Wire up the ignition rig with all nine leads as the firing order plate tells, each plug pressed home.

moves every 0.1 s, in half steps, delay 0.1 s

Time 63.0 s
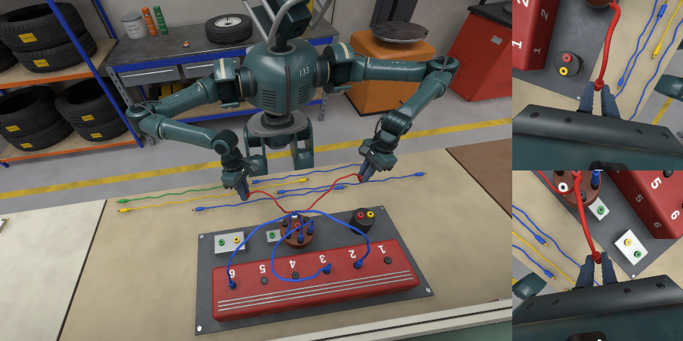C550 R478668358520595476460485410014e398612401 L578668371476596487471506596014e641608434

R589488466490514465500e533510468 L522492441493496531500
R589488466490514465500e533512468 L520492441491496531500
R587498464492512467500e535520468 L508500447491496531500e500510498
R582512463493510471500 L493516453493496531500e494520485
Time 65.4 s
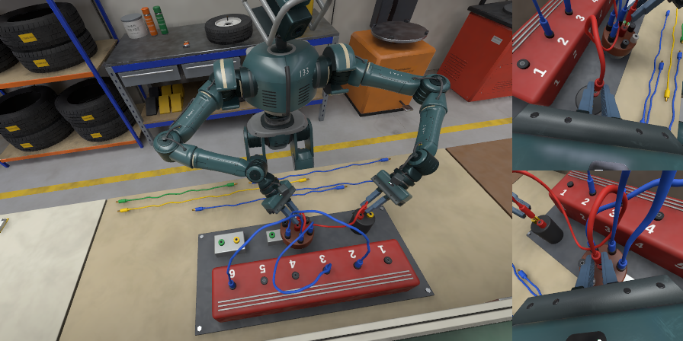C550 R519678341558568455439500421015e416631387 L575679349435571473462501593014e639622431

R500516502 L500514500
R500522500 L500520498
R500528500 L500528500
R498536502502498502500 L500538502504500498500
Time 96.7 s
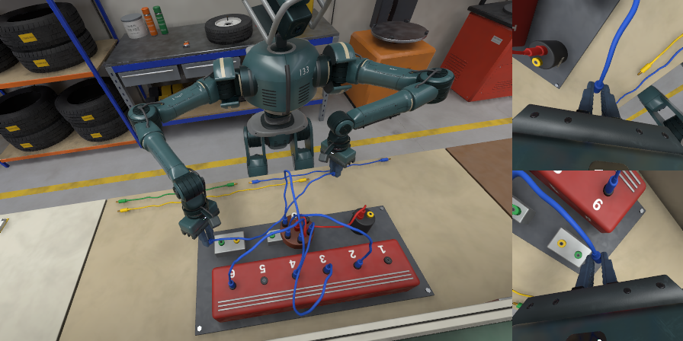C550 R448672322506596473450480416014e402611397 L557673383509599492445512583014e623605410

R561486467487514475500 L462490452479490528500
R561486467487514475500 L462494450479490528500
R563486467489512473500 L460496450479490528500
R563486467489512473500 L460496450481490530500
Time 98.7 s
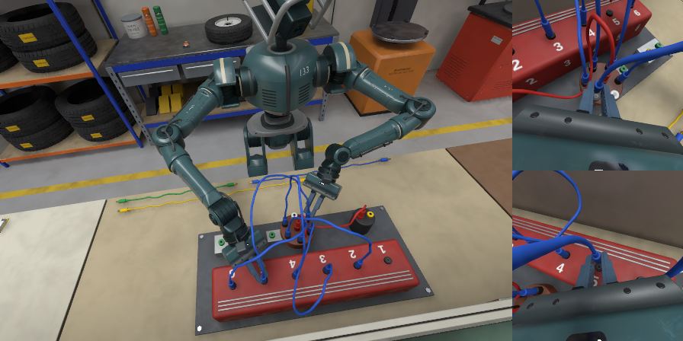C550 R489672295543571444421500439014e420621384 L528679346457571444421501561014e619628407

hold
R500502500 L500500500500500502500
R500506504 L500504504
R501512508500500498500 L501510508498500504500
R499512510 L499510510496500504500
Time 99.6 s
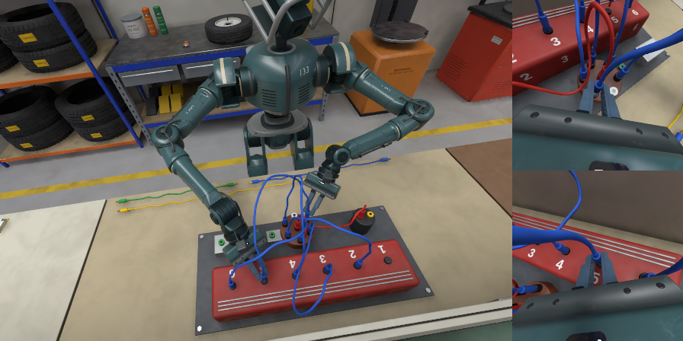C550 R489675297544570444421500439014e418623385 L528682348454568443421499561014e621631409

R500514500 L500516500
R500520500 L500522500
R500528500 L500526500
R500534502504500502500 L500534502502500498500e494510499
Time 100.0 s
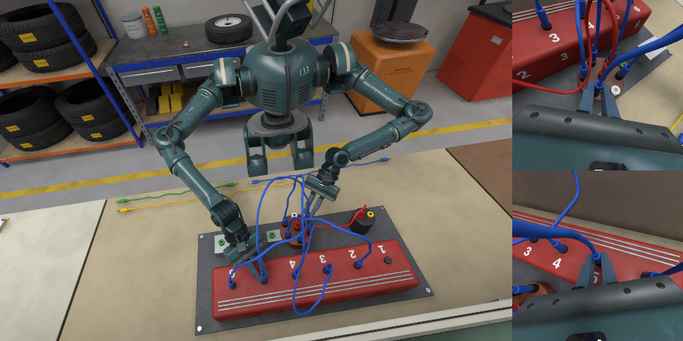C550 R489678297544570443421500439014e419624384 L528685348454568442421499561014e621633410

R500544502506500503500 L500544502506500495500e491508495
R498542504506500503500 L502544502508500495500
R498546504509500505500 L502546502
R498540504 L502540502509500495500
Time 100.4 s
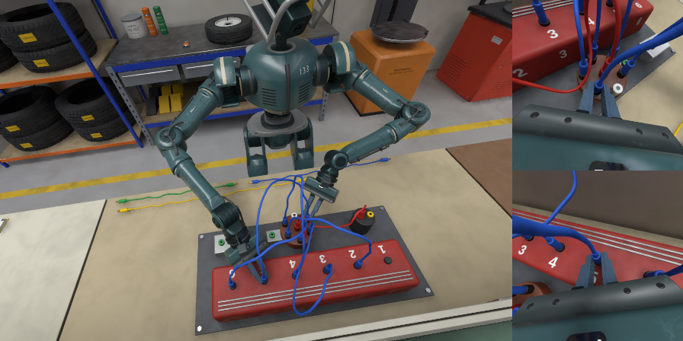C550 R489681297544569443420500439014e420626384 L528688348454567441421500562014e620635410

hold
hold
R498520502506500503500 L500520502508500497500
R500504502504500502510 L500504502506500499510
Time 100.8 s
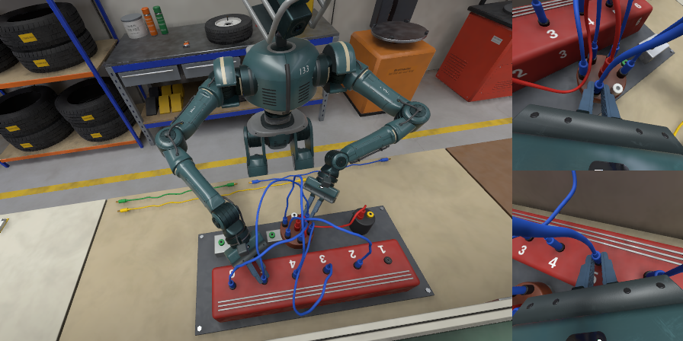C550 R489681297544569443420500440014e420626384 L528688348454567441421500562014e620635410

R500500502502500502509 L500500502504498500509
hold
hold
R500498500 L500498500
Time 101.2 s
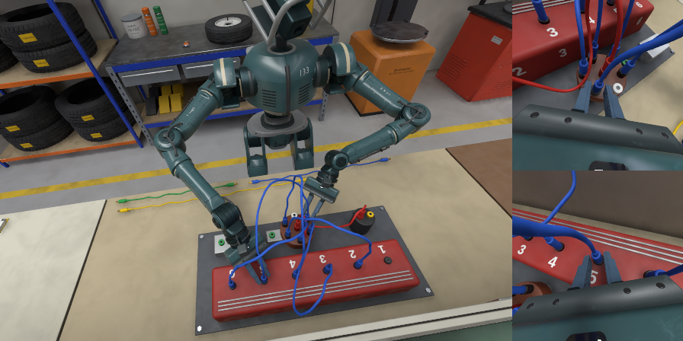C550 R489681297543570443420500440023e419626385 L528688348454567442421499561023e620635410

R494494505 L504494504
R489488513 L510488513
R479478527502498500500 L521478526500502498500
R470470540502498502500 L530468537502502496500
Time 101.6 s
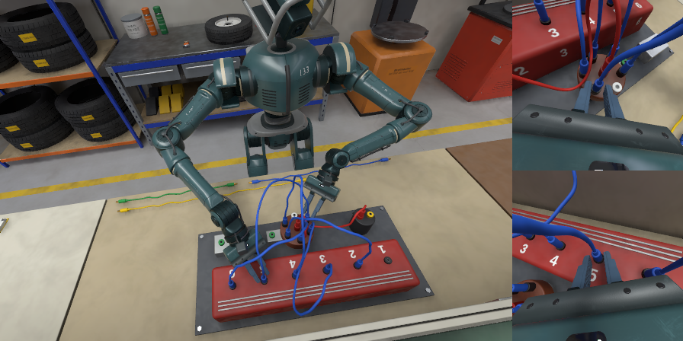C550 R488680298543570443420500440023e417625385 L529686350454568442421499561023e622634411

R466472554503494510500 L542464548505504491500e537458528
R467480564506490515500 L551470557508506485500e540450532
R476492569510488521500 L559482560512508481500e538450536
R486504572513486529500 L563496561515510476500e534454536
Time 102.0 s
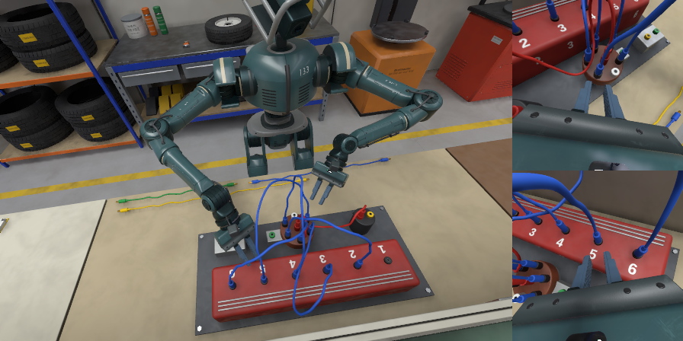C550 R481674309541574447423497436023e407620392 L538679360457573446423502564023e630626417

R494506569513484531500 L569506557517512472500
R498508569513482531500e498476498 L570516553517512470500
R498510571514482533500 L570520553517512470500
R498508569514482533500 L570520553519512470500
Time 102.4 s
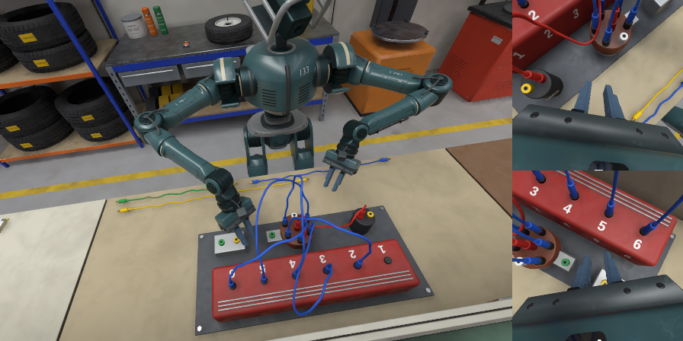C550 R478675325529586459433487427023e405615394 L552679372469585458429509570023e637617426

R498508569513482531500 L570518551519512470500
R500508568513484531500 L570518551517512470500
R500508568513484531500 L570518551517512470500
R498506569513482531500e524480483 L572518550519512470500
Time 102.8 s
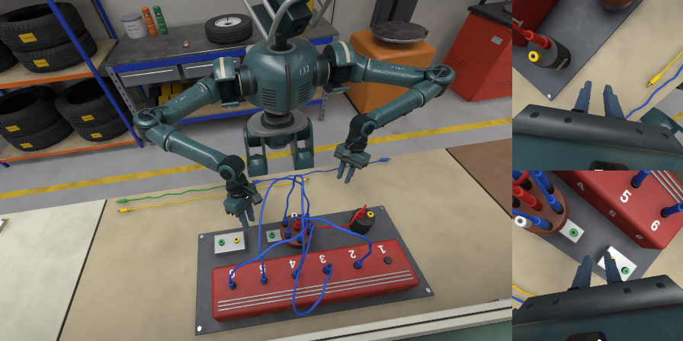C550 R478676339514594469446481418023e407611392 L566683383484594471438513577023e641615433

R498506569513482531500 L570518551519512470500
R500508568513484531500 L568518551517512470500
R500510568513484531500 L570516549517512470500
R500514570513484531500 L570516551517512470500
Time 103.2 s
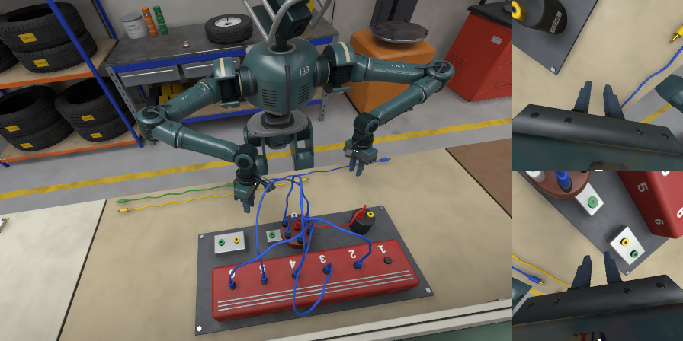C550 R477678356492598480464478409023e412608388 L583687396506599486450515585023e643615439

R502520572513482531500 L570516551517512470500e508496519
R504524574513482531500 L568516551517512470500e508496517
R504528574511484531500 L568516549517512470500e506504519
R504530574513484531500 L570518551517512470500e506508521
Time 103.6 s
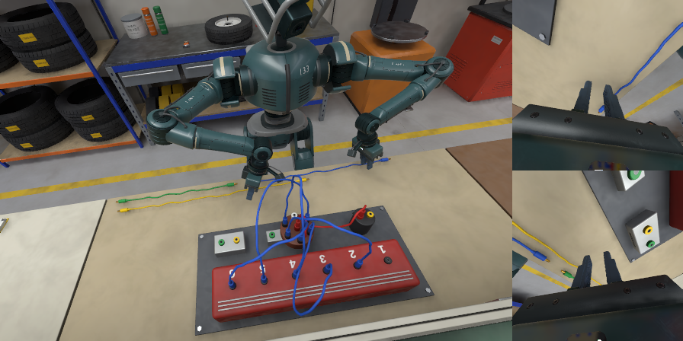C550 R477682372471595486482481404023e422607382 L599690407527596497462514592023e645614445

R506530576513484531500 L570516549517512470500
R506530576513484531500e590524474 L568514549517512470500
R506530574513482531500 L568516551517510470500
R506530572513482531500 L568516549517510470500
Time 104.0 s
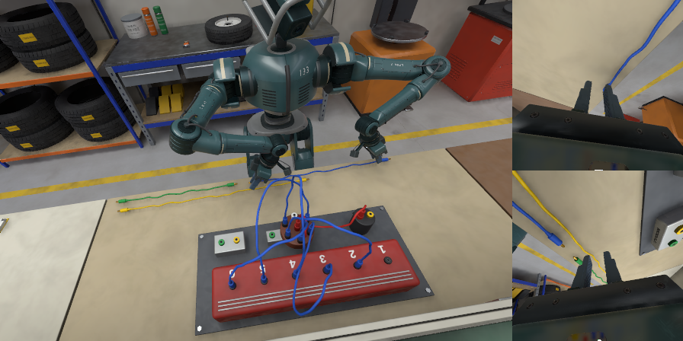C550 R478688386453587490496486401023e440612376 L612694417546589504473509596023e647616451

R506528570511484529500e588540492 L561516545515512472500e503518528
R505524562511488525500e588522498 L555514540513510476500e504518532
R503518544508492517500e567512503 L540510530510506483500
R501512526505494509500 L524506517505504489500
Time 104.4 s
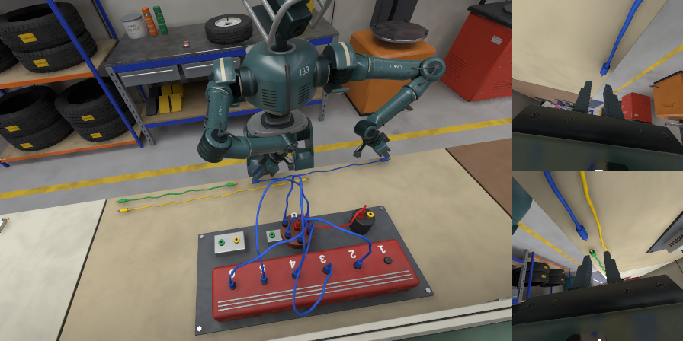C550 R479695403433574490512498401023e460620374 L628697429566575510483501599023e647620457

R501506512 L511502507
L502500502502500498500
R500500500500500500500
L500500500500500500500
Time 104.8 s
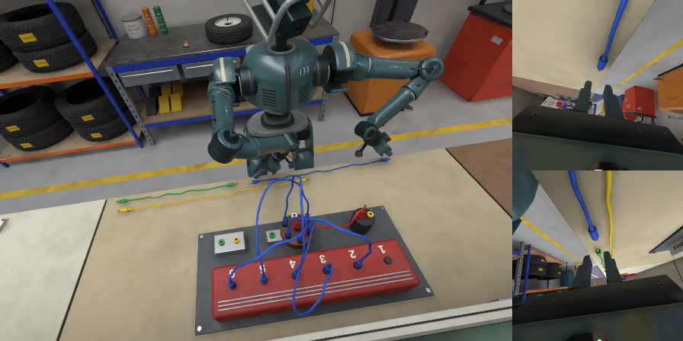C550 R480696407430571490515500401023e465621375 L631698431570571511485500599023e648620458

hold
hold
R500516500 L500516500
R498534500500502500500 L500534500
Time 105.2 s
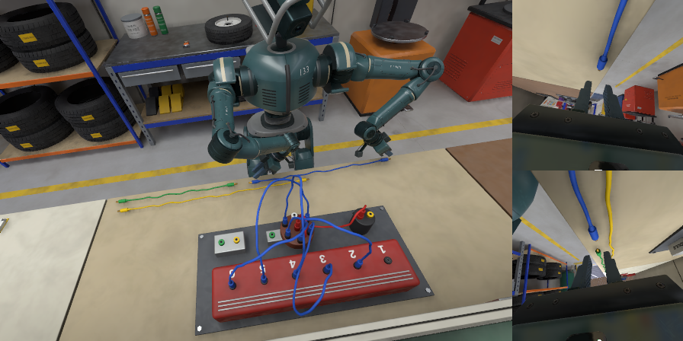C550 R480696407430571489515500401023e465621375 L631698431570571511485500599023e648620459

R498550498 L500550500
R500556498 L500556500
R500540500 L498540500
R500520502 L498520500
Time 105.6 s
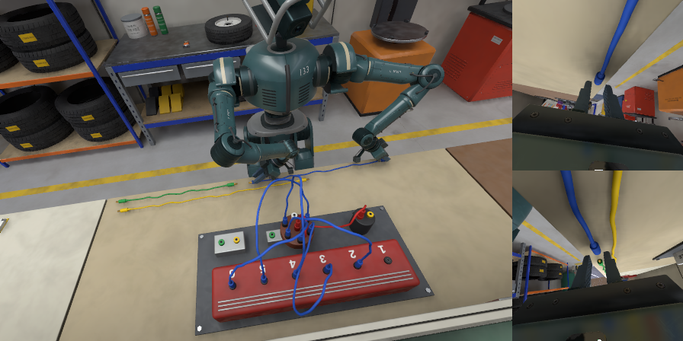C550 R479705407430571490514500401023e466628375 L631706431570571511485500599023e646624452

R500508500 L500508500
R500502500
hold
R500500500500500500477 L500500500498500500477
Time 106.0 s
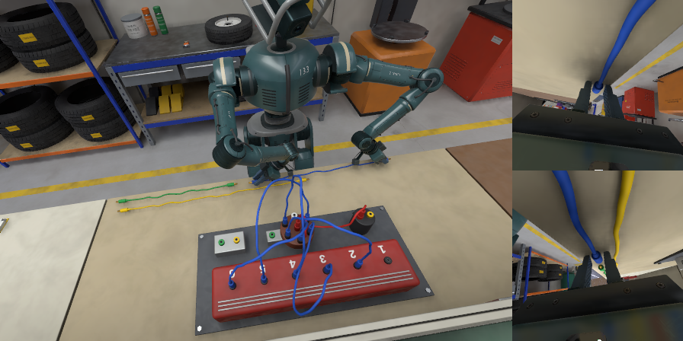C550 R479709407430571490514500401023e467630376 L631711431570571511485500599023e646625450

hold
hold
hold
R500498500 L500498500
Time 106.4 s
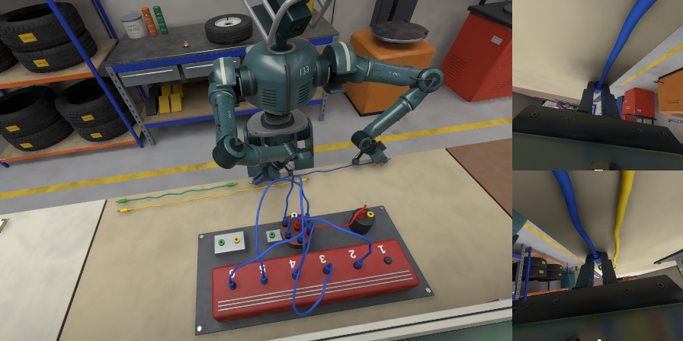C550 R479709407430571490514500401014e467630376 L631711431570571510485500599014e646625451

R502490500498502498500 L498490500500498502500
R504478500497504494500 L496476498498498504500
R508462499497506488500 L491454491497498508500e511484547
R512448497496508480500 L486436481494496515500
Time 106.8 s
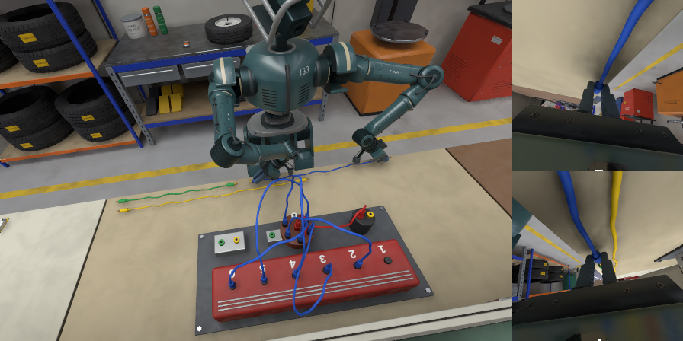C550 R480706407432573490512498401014e465628375 L630707431568573510484501599014e646624453

R515444490493510477500 L482428468492494521500
R518446480493510473500 L480424448491494525500
R521452472493512471500 L479424434489492527500
R521456470493514471500 L476426426487492530500
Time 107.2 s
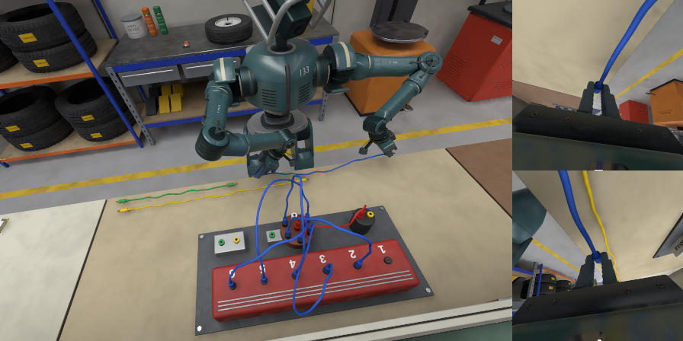C550 R484694403447584491504492400014e456617374 L626691422554584508479504598014e648619464

R521458468493512471500 L475428422485492532500
R521458468490512469500 L475430420485492532500
R521458468490512469500 L473438419487492532500
R521460468492512469500 L470450413487492532500
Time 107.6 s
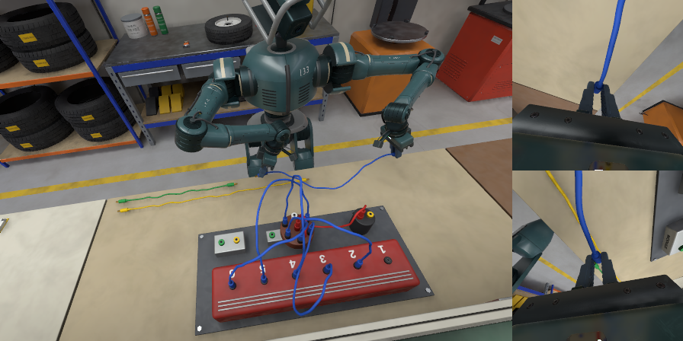C550 R488684397467594489492486401014e442609375 L621675404532595501471509595014e648615464

R522462465492512469500 L469466405487492532500
R522462461490514469500 L467480399486492534500e490482447
R521466457490514469500 L466490395485492532500e490488443
R519472456492512469500 L466492395485492532500e488496445
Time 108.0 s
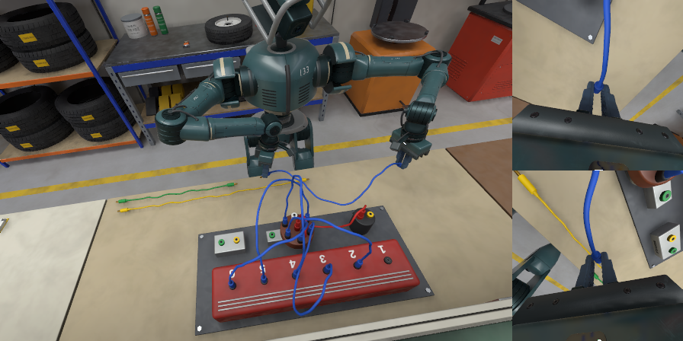C550 R493675389490598485478483404014e429605380 L614668382508599493462510592014e647612453

R519476450492512469500 L464496395485492532500e483496441
R520478447490512469500 L464496393485492532500
R520480447490512469500 L464496393485492532500
R518480448493512471500e462504522 L466496393485492532500
